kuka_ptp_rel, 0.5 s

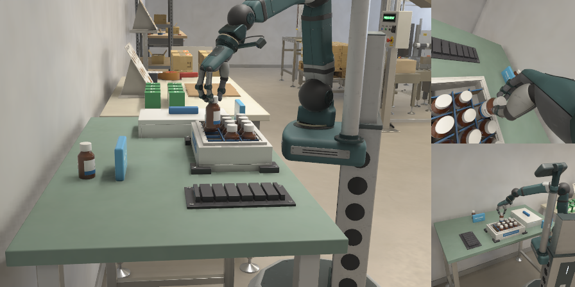R joints -59 0 109 33 0, 304 437 173, 0 0 -100, 52 86 0, 20, tips 15 28 124, 22 62 126, 4 64 125. Torso joints 492. Base. Camera -35 1716 393, 24 -94 -26, -97 -26 2

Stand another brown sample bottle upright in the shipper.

PTP_REL {A1 -0.21, A2 1.02, A3 2.50, A4 -3.74, A5 -1.36}
GRIP(5.3)
